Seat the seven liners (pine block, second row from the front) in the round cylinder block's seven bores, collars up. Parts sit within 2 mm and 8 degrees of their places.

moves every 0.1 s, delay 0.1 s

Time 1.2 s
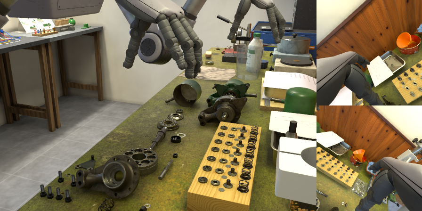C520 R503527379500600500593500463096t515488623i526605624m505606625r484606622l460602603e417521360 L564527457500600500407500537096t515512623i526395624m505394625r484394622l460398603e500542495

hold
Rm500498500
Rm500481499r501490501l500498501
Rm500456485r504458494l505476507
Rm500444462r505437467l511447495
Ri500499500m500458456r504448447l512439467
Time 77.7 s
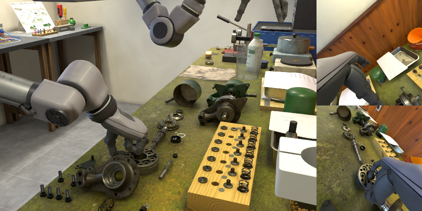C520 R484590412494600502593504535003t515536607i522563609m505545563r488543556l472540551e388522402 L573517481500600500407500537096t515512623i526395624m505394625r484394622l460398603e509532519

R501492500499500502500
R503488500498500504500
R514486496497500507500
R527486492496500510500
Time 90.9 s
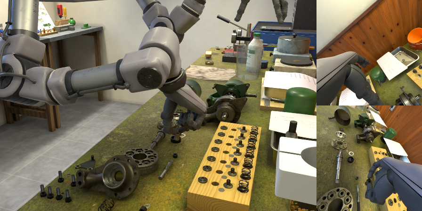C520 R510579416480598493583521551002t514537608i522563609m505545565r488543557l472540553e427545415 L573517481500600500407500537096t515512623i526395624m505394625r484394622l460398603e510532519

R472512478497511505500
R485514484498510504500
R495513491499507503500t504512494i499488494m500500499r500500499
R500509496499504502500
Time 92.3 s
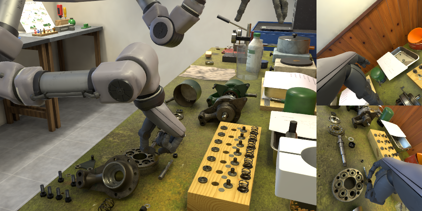C520 R497586407472596493590528534002t514537608i522563609m505545563r488543556l472540551e410536406 L573517481500600500407500537096t515512623i526395624m505394625r484394622l460398603e509532519

R476502503501500497500
R484503502
R489504501
R496506501
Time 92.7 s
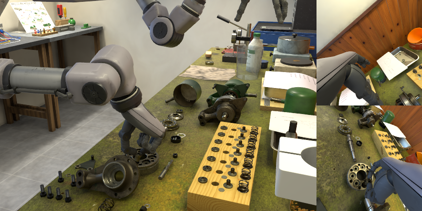C520 R489587408475597494590525534002t514537608i522563609m505545563r488543556l472540551e401531403 L573517481500600500407500537096t515512623i526395624m505394625r484394622l460398603e510532519

R499508500
R500508500
R501505500
R501502500501501499500
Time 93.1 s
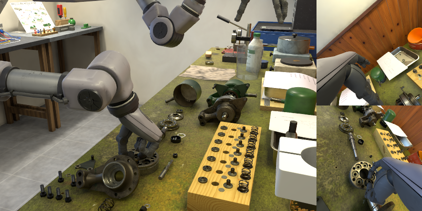C520 R488590408475597494590525534002t514537608i522563609m505545563r488543556l472540551e400532405 L573517481500600500407500537096t515512623i526395624m505394625r484394622l460398603e509532519

R501501500501501497500
R500501500502500494500
R498501500503499491500
R497501499504500489500
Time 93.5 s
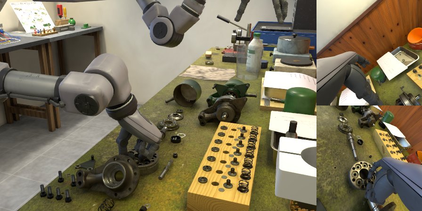C520 R488590408480598496592520534002t514537608i522563610m505545563r488543556l472540551e399530404 L573517481500600500407500537096t515512623i526395624m505394625r484394622l460398603e509532519

R497501499505500488500
R497501499504500490500
R497502499503500493500
R499502499t504512494i499487493
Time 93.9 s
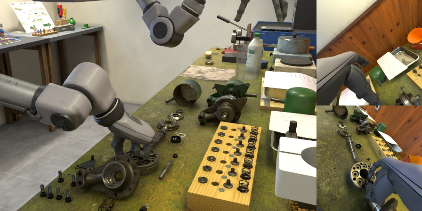C520 R488591408496600503594503535002t515537608i522563610m505545563r488543556l472540551e392525403 L573517481500600500407500537096t515512623i526395624m505394625r484394622l460398603e509532519

R500502499500500500500
hold
R500500500
hold
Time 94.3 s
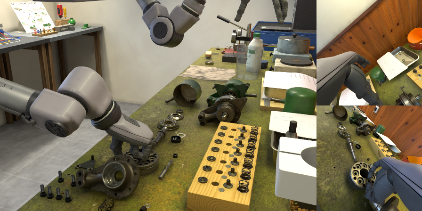C520 R488591408498600504594500535002t515537608i522563610m505545563r488543556l472540551e391525403 L573517481500600500407500537096t515512623i526395624m505394625r484394622l460398603e509532519

hold
R500501500t502506497i500493497
Rt500500499i500499500
Rt500499500i500501500
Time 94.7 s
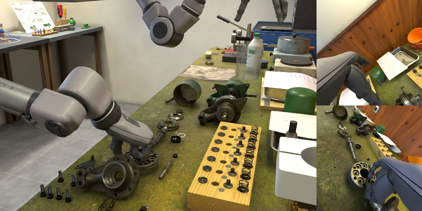C520 R488592408498600504594501535002t515537608i522563610m505545563r488543556l472540551e391525403 L573517481500600500407500537096t515512623i526395624m505394625r484394622l460398603e509532519

hold
Rt500498500i500502500
Rt500492500i500504500m500499505r500499504l500499503
Rt500492500m500498507r500498506l501498505
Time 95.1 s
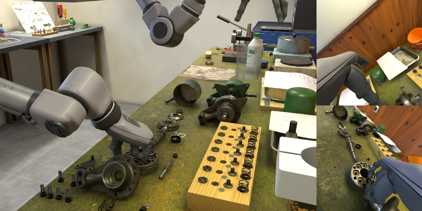C520 R488592408498600504594501535004t515535608i522564610m505545563r488543556l472540551e391525403 L573517481500600500407500537096t515512623i526395624m505394625r484394622l460398603e509532519

R500498500t500495500i500501500m500498508r500498507l501498506
R500494500t500495500i500503500m500500506r500499505l500499505
R501487500498499498500t501493500i501506500m500501504r500499504
R504478502495496495500t500492501m500501503l500500502
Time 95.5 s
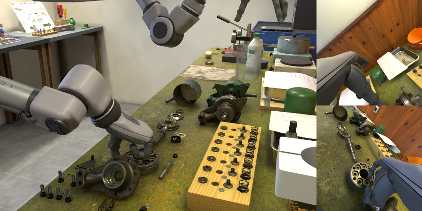C520 R488590408498600503593500536013t515527608i523568610m505543572r489540564l473538558e391524402 L573517481500600500407500537096t515512623i526395624m505394625r484394622l460398603e509532519

R506474503492493492500t500495500i500503500
R507477503491492490500
R507481504490492489500
R508483504491492489500
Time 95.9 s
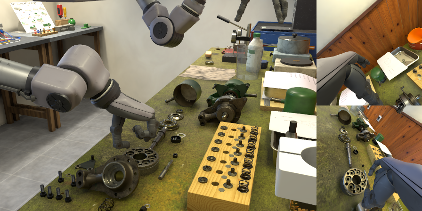C520 R491580409511599491589494545022t515521608i523572610m505544574r489540566l473538559e389515396 L573517481500600500407500537096t515512623i526395624m505394625r484394622l460398603e509532519

R509484504491491490500
R509485503490491490500
R510485504490492490500
R510486504491492490500
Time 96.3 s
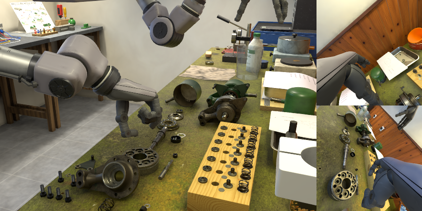C520 R496572410528594479581488558022t515521608i523572610m505544574r489540566l473538559e388509393 L573517481500600500407500537096t515512623i526395624m505394625r484394622l460398603e509532519

R511486503491492490500
R512486503493493492500
R512488503495495494500
R508493502
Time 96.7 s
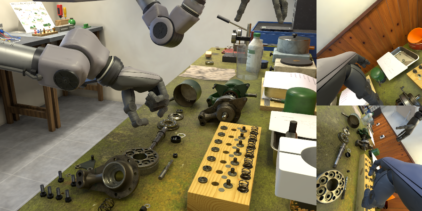C520 R501566411543586473572486568022t515521608i523572610m505544574r489540566l473538559e389508392 L573517481500600500407500537096t515512623i526395624m505394625r484394622l460398603e509532519

R504496501
hold
hold
hold
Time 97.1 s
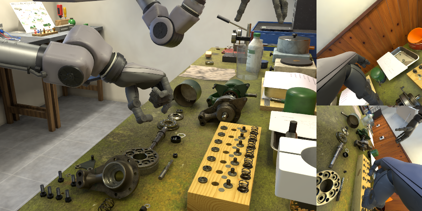C520 R503564411544585472571485569022t515521608i523572610m505544574r489540566l473538559e389510392 L573517481500600500407500537096t515512623i526395624m505394625r484394622l460398603e509532519

hold
hold
hold
hold
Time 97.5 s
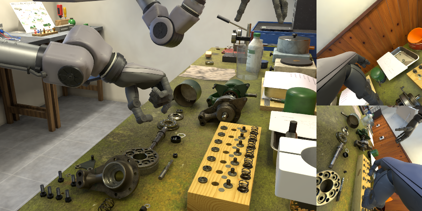C520 R503564411544585472571485569022t515521608i523572610m505544574r489540566l473538559e389510392 L573517481500600500407500537096t515512623i526395624m505394625r484394622l460398603e509532519

hold
hold
hold
hold
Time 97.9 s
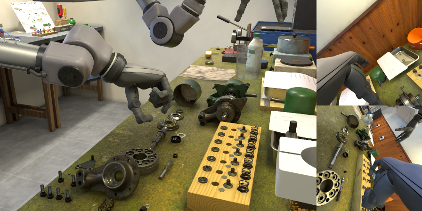C520 R503564411544585472571485569022t515521608i523572610m505544574r489540566l473538559e389510392 L573517481500600500407500537096t515512623i526395624m505394625r484394622l460398603e509532519

done
